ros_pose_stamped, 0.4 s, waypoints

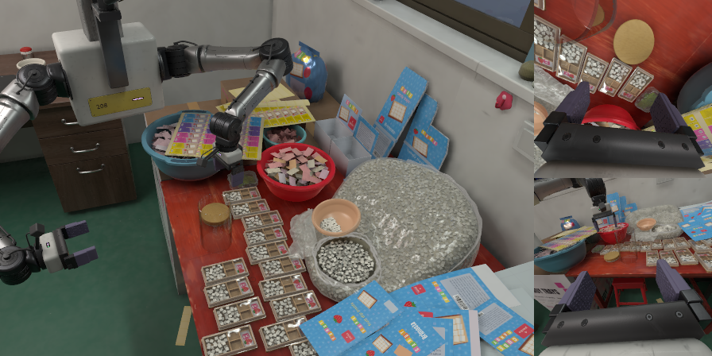R 589 -230 189, -2 100 0, 100 2 0, 94. L 483 220 179, 2 1 -100, -99 -12 -3, 94. Base. Camera 1458 -217 998, -68 40 -62, 49 87 4
right_pose: {position: {x: 0.5889, y: -0.2302, z: 0.1894}, orientation: {x: -0.494, y: -0.505, z: -0.494, w: 0.506}}
right_gripper: {position: 0.0940}
left_pose: {position: {x: 0.4827, y: 0.2199, z: 0.1790}, orientation: {x: -0.747, y: 0.664, z: -0.004, w: 0.013}}
left_gripper: {position: 0.0940}
base: {forward: 0.0000, left: 0.0000, turn_left: 0.000}

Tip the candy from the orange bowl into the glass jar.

right_pose: {position: {x: 0.5892, y: -0.2302, z: 0.1896}, orientation: {x: -0.495, y: -0.508, z: -0.492, w: 0.505}}
left_pose: {position: {x: 0.5644, y: 0.2726, z: 0.1956}, orientation: {x: -0.867, y: 0.487, z: -0.034, w: 0.100}}
left_gripper: {position: 0.0508}
base: {forward: -0.0001, left: -0.0005, turn_left: 0.000}
